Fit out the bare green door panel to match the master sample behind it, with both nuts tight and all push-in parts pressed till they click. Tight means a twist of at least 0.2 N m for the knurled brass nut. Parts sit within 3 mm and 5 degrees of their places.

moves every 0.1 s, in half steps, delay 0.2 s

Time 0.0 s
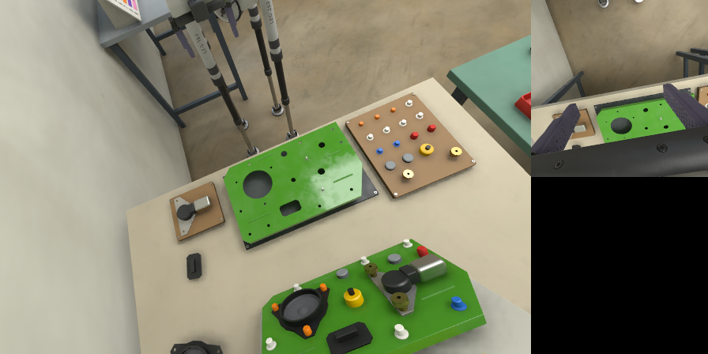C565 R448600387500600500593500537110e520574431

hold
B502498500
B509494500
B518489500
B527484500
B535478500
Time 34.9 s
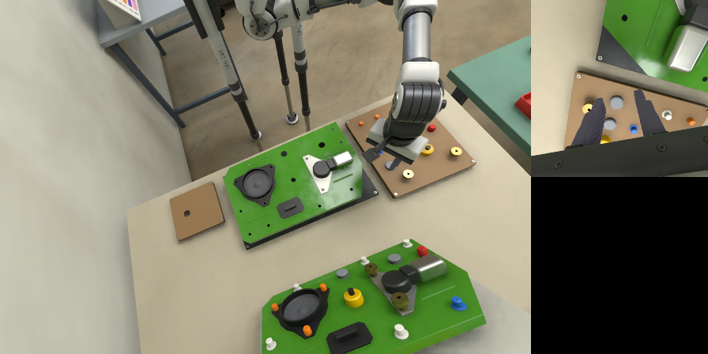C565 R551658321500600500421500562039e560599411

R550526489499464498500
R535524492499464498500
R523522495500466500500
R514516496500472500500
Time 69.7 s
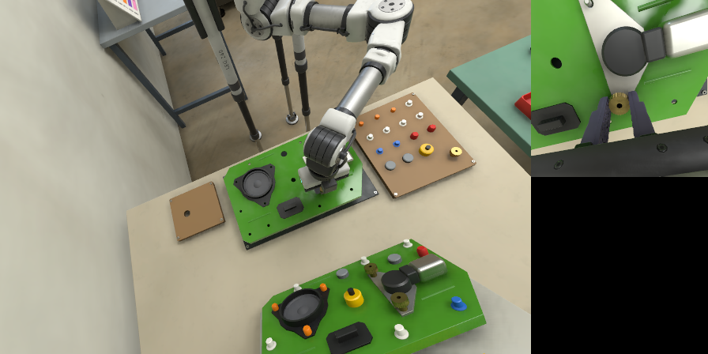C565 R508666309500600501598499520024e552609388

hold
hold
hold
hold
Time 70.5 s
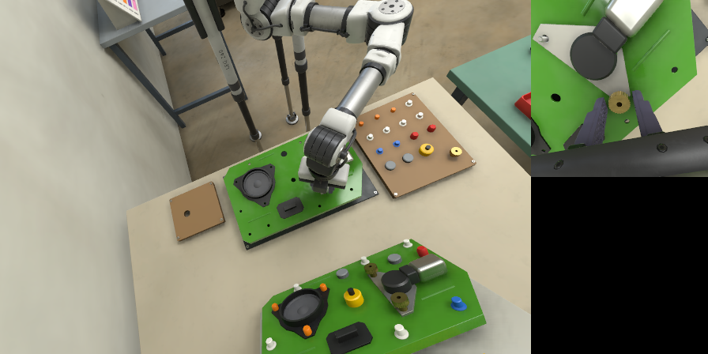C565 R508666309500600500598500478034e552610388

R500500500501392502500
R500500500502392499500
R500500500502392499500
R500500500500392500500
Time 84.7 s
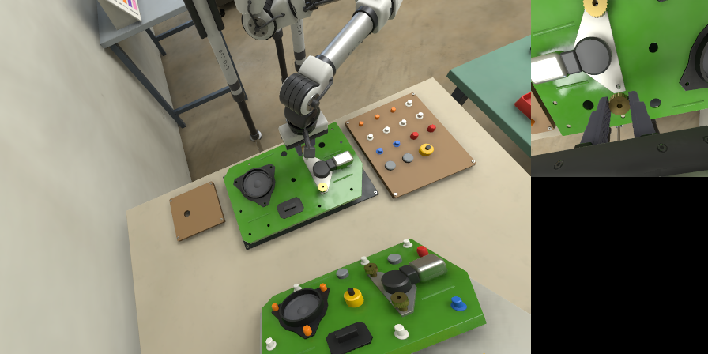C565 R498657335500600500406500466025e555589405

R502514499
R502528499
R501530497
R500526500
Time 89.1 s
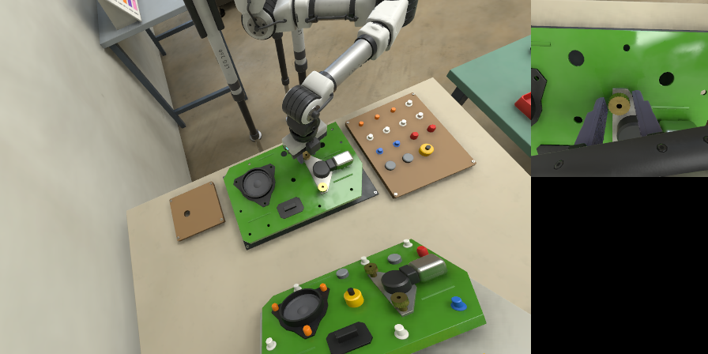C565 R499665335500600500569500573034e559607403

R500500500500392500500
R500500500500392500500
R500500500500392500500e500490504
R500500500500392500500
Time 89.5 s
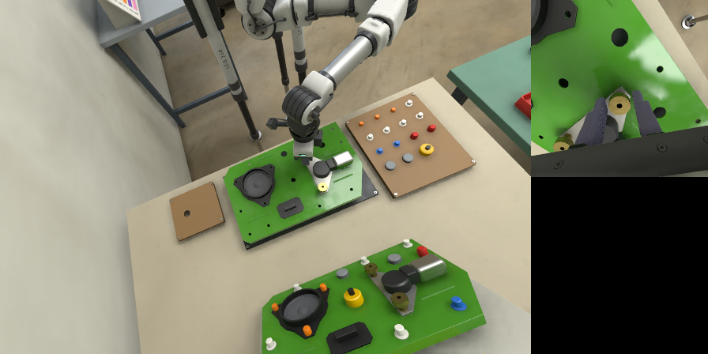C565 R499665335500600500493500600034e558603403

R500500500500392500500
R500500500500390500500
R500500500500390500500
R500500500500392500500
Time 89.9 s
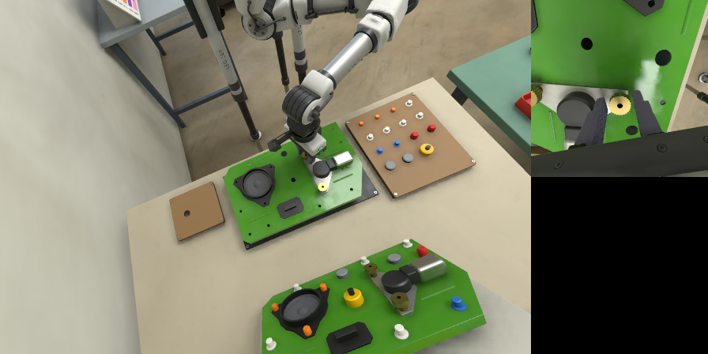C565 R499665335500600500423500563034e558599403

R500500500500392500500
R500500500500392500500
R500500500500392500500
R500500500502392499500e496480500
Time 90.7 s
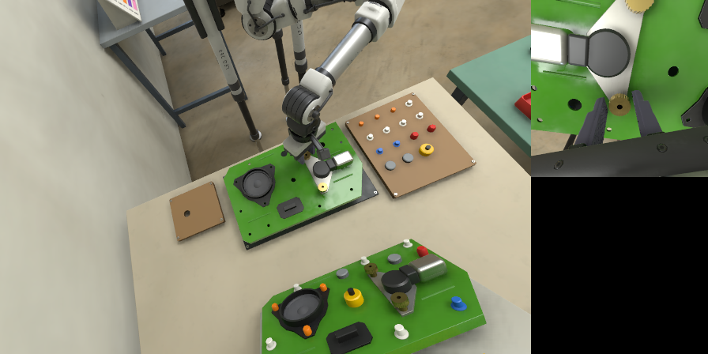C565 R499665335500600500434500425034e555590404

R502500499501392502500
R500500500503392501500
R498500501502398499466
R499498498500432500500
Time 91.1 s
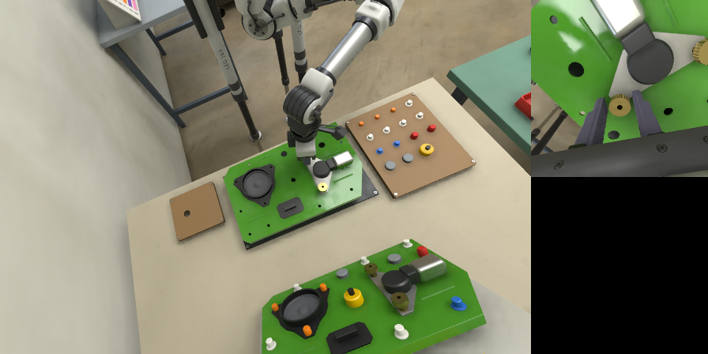C565 R499665335500600500519500402034e555588404

R502496499500470500500
R502496499500490500500
R500498500
hold
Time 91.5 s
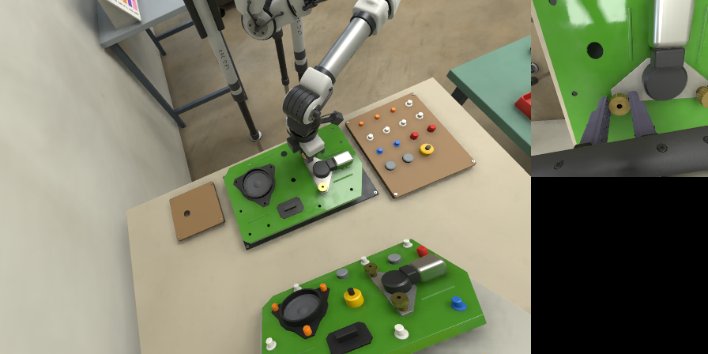C565 R499665335500600500549500413025e553585404

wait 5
R500496500
hold
hold
R500496500500546500500
R500496500500592500500
R500496500498608501500e512534500
R500496500498608501500
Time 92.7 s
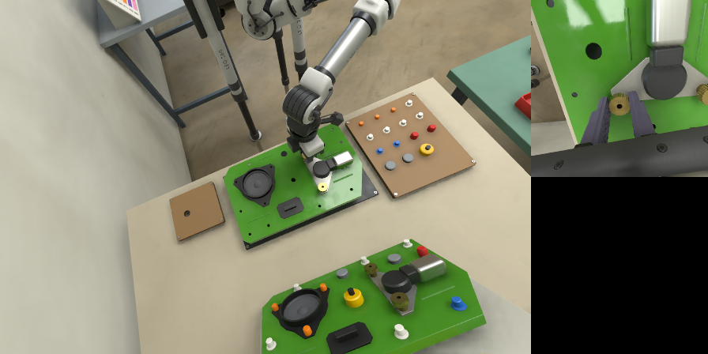C565 R499665335500600500528500404025e554587404

R500496500498608501500
R500496500498610501500
R500496500498610501500
R500496500498610501500
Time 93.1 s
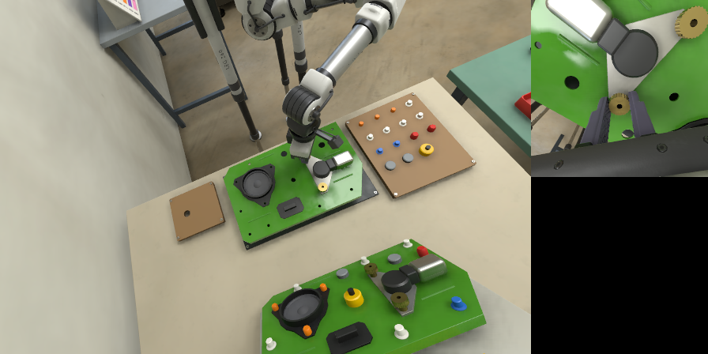C565 R499665335500600501450501414025e556594403

R500496500498608501500
R500496500498608501500
R500496500498610501500
R500496500498610501500
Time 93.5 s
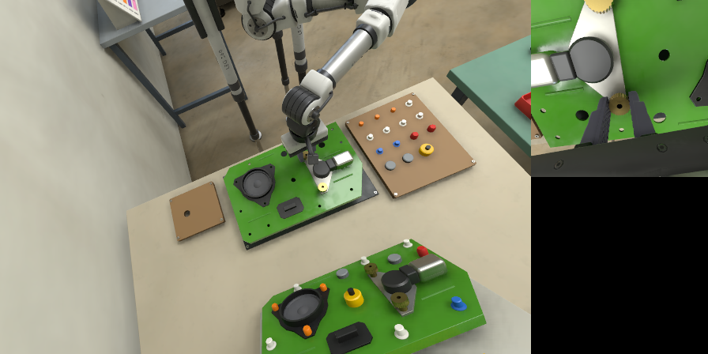C565 R499665335500600500402500478025e557598403

R500496500498608501500e506526501
R500496500498608501500
R503496501500610500500
R502496499500610500500
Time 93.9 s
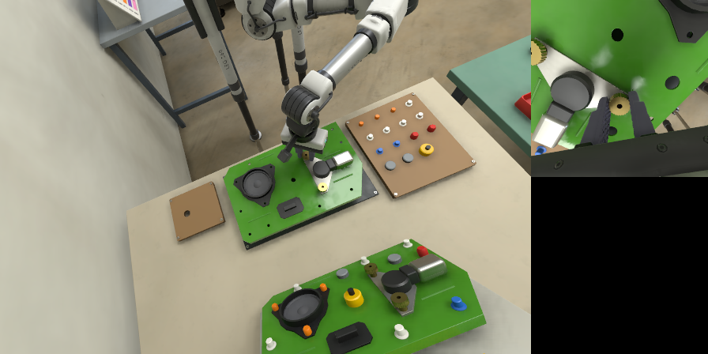C565 R499665335500600500412500548025e558602403

R502496499500608500500
R502496499500608500500
R502496499500610500500
R502496499500610500500
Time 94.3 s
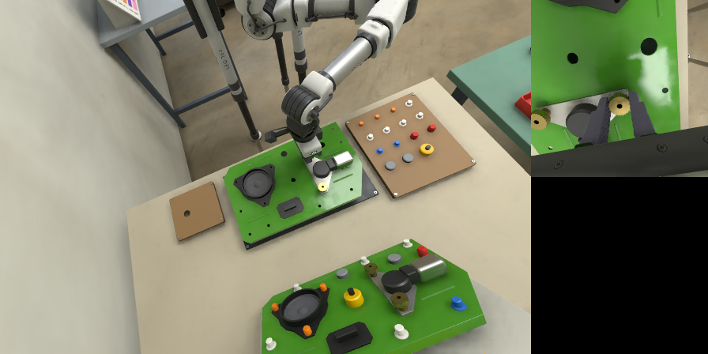C565 R498665335500600500485500599025e559607402

R502496499500608500500
R502496499498608501500
R502496499498610501500
R502496499500610500500
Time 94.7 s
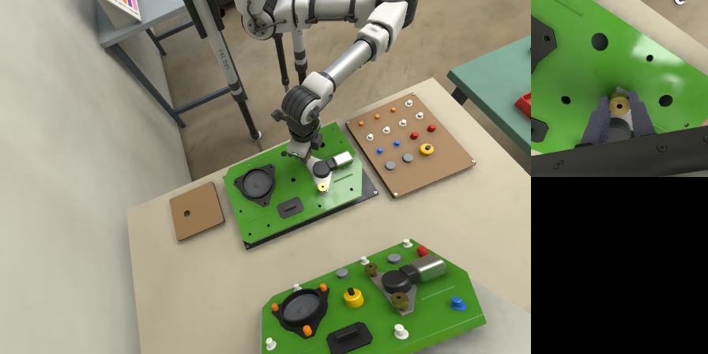C565 R498665335500600500562500579025e559610402

R502496499500608500500e502518499
R502494499498608501500
R501494497498610501500
R501494497498602501510
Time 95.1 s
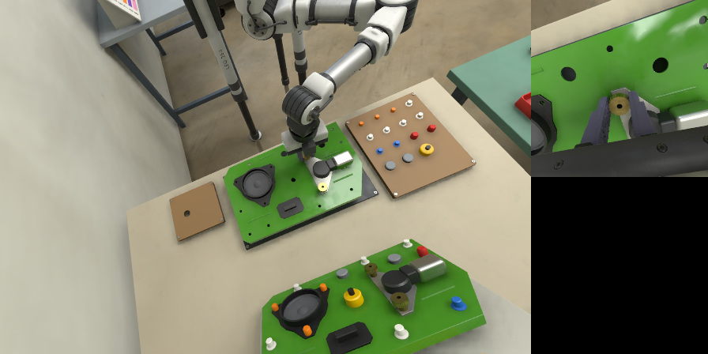C565 R499665335500600500598500519025e559612402

R501494497498564501509
hold
hold
R500502500500492500500
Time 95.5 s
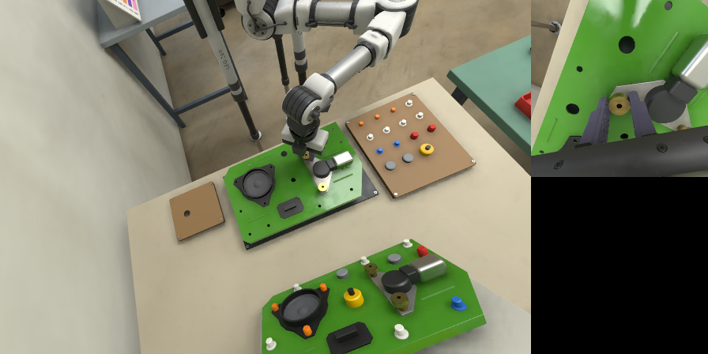C565 R499665335500600500587500451035e559614402

R500502500500454500500
R500502500500414500500
R498500501502396499500
R498500501502392499500
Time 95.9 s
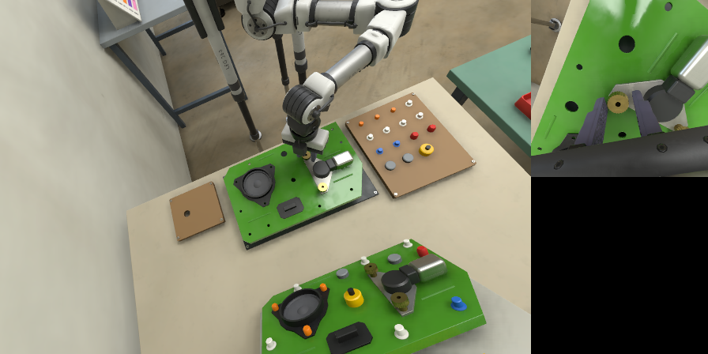C565 R499665335500600500596500473034e559613402

R500500500500392500500e502494503
R501500502500392500500
R500500500500390500500
R500500500500390500500
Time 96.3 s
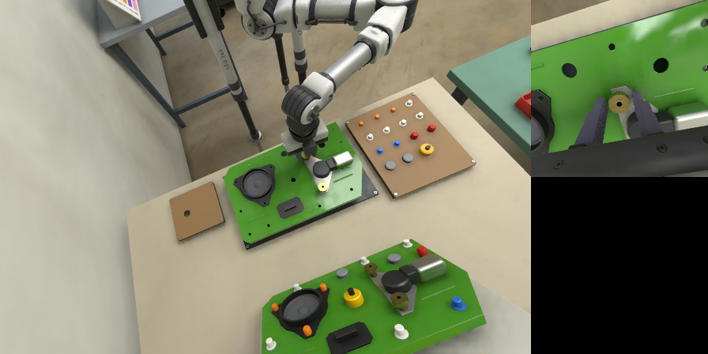C565 R499665335500600500591500542034e559611402

R500500500500392500500
R500500500500392500500
R500500500501392502500
R500500500501392502500
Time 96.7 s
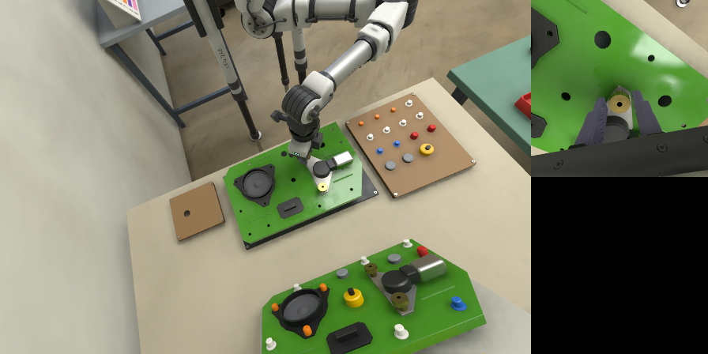C565 R499665335500600500532500595034e559608402

R500500500500390500500
R500500500500390500500
R500500500500392500500
R500500500502392499500
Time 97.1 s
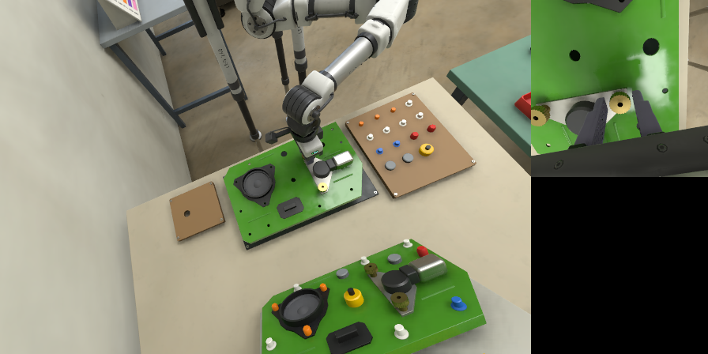C565 R499665335500600500452500588034e559605403

R500498500500392500500e497486502
R500500500500392500500
R501500502500392500500
R500498500500390500500
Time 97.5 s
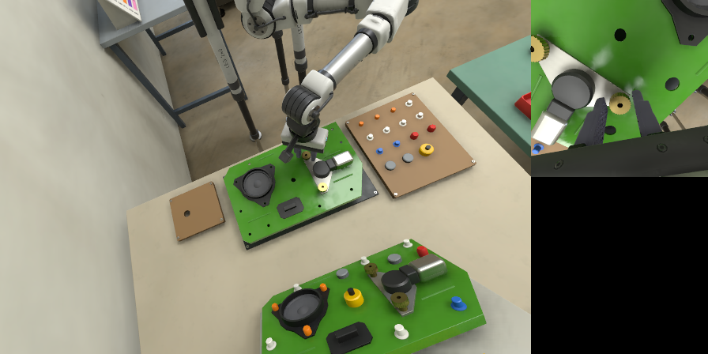C565 R499665335500600500403500526034e558601403

R500500500500390500500
R500500500500392500500
R500500500502392499500e496482500
R500500500503392501500
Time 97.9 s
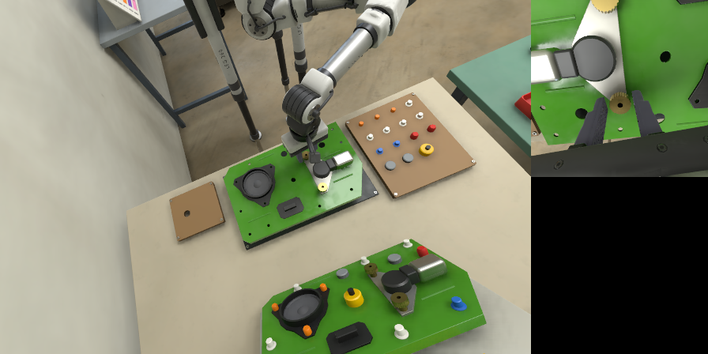C565 R499665335500600500421500438034e557595404

R500500500500392500500
R500500500500390500500
R498500501500390500500
R500500500502398499466
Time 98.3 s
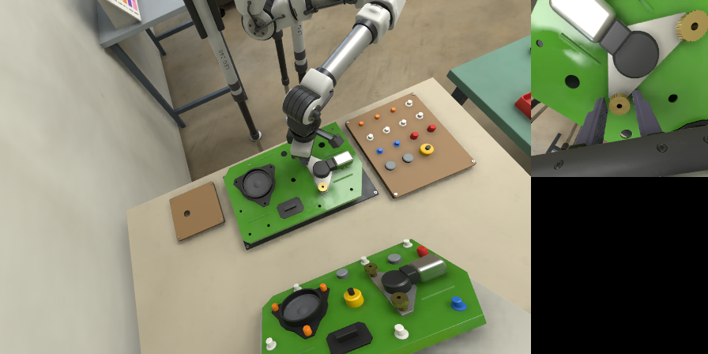C565 R499665335500600500481500402034e556591404

R500500500502434499500
R500500500500470500500
hold
hold
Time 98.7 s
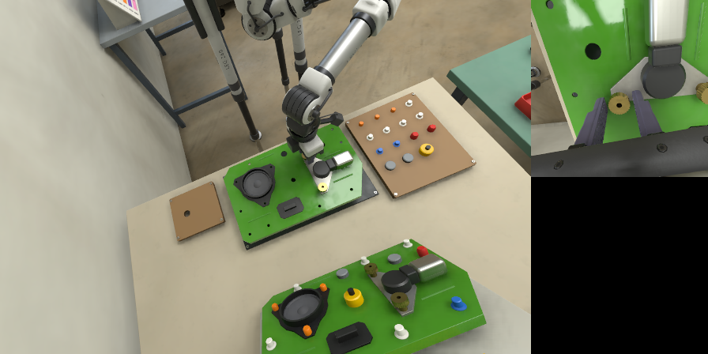C565 R499665335500600500548500412034e554585404

R500500500500500500500
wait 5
R500502500
hold
hold
R500502500500546500500e509522499
R500502500500592500500
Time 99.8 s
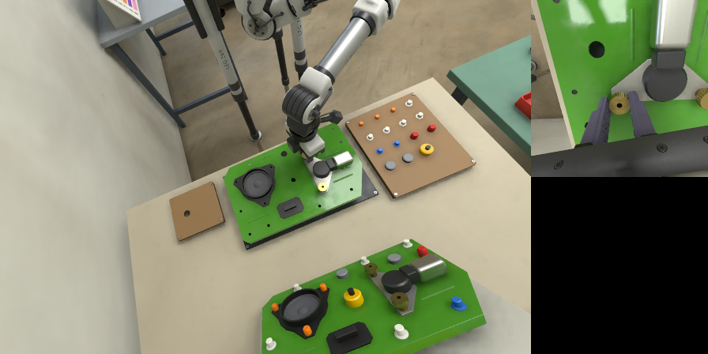C565 R499665335500600500551500414025e553585404

R500502500498608501500
R500502500498610501500
R500502500500610500500
R500502500500610500500
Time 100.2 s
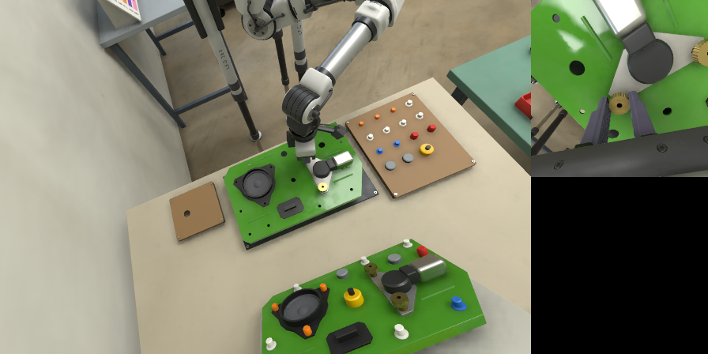C565 R499665335500600500490500400025e555590404

R500502500498610501500
R500502500498610501500
R500502500500610500500
R500502500500612500500
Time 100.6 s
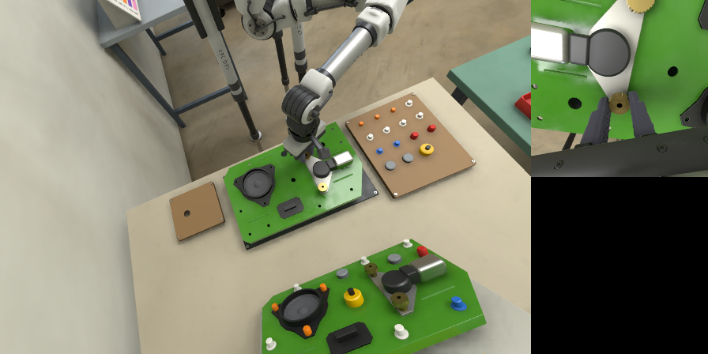C565 R499665335500600500415500448025e557596403

R500502500499612503500
R500502500499610503500e504528500
R502502499500610500500
R502500499500610500500
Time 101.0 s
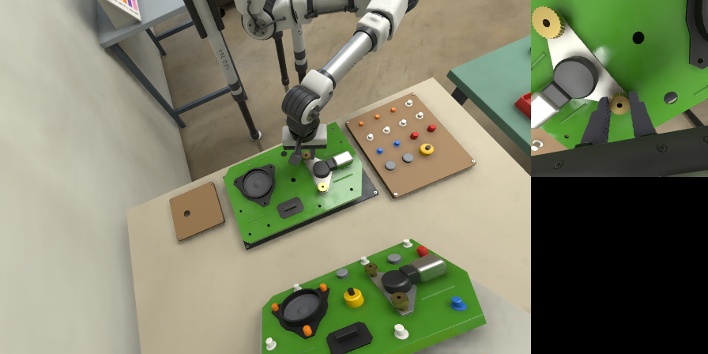C565 R499665335500600500404500528025e558601403

R502500499498610501500
R502500499498610501500
R502500499500610500500
R502500499500610500500
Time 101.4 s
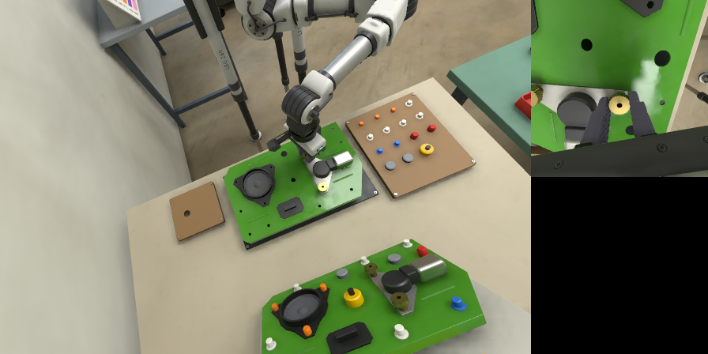C565 R498665335500600500455500589025e559605403

R502500499500608500500
R502500499500608500500
R502500499498610501500
R502500499498610501500
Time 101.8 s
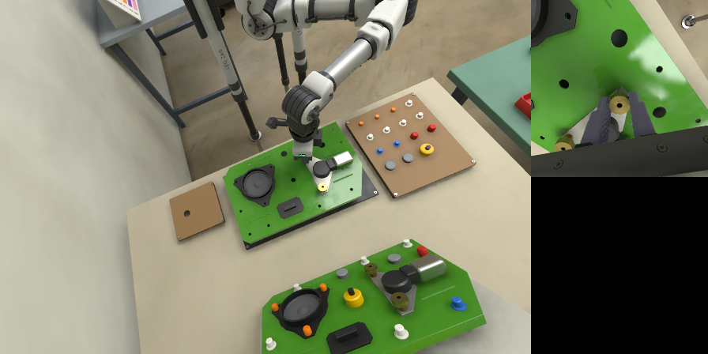C565 R498665335500600500525500597025e559607402

R502500499498610501500
R502500499497610499500
R502500499497610499500
R502500499498608501500e500516500
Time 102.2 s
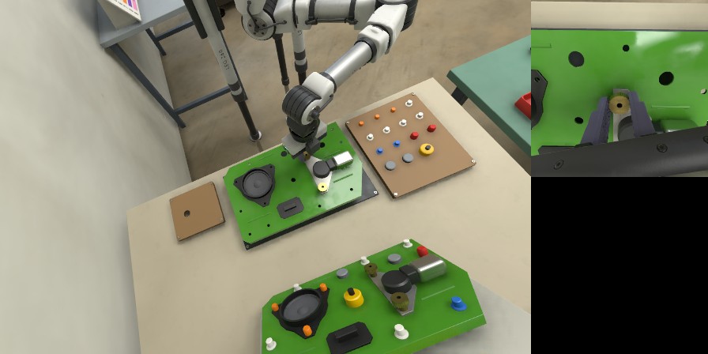C565 R499665335500600501588500547025e559610402

R502500499500608500500
R502500499498602501510
R502500499498564501509
R502500499500524500500
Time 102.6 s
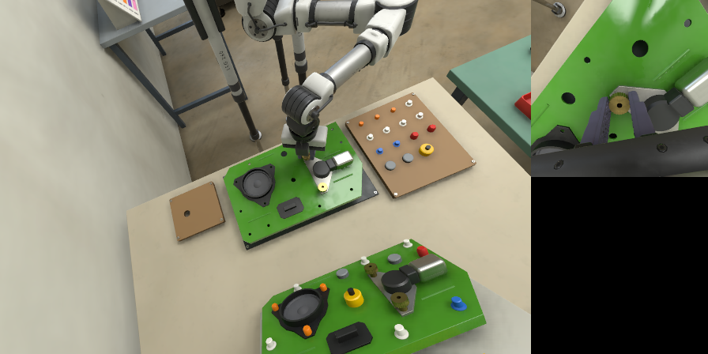C565 R499665335500600500595500469025e559613402

hold
hold
hold
R499500498500492500500
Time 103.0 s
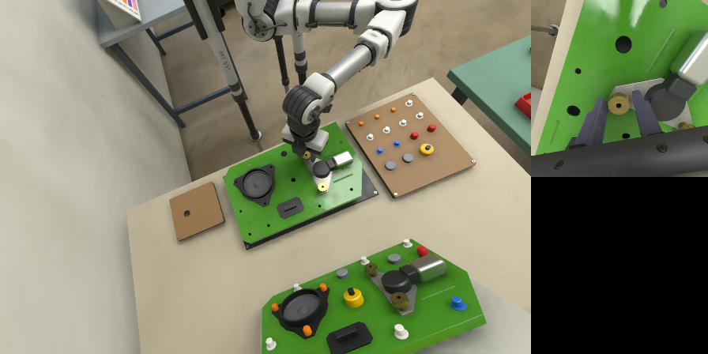C565 R499665335500600500587500451034e559614402

R499500498500454500500
R500500500500414500500
R501500502500394500500e502496503
R501500502500392500500
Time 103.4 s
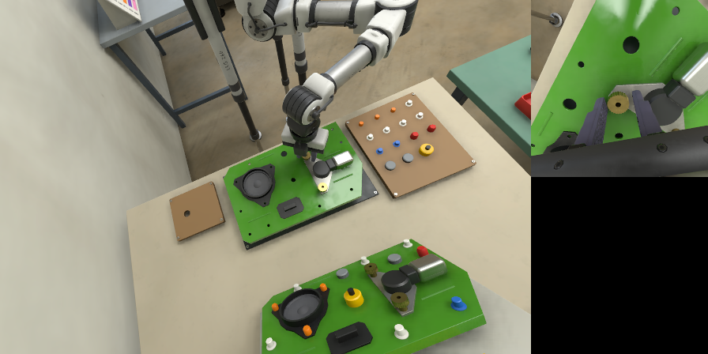C565 R499665335500600500596500472034e559614402

R500502500500392500500
R498502501503390501500
R500498500501390502500
R500498500500392500500
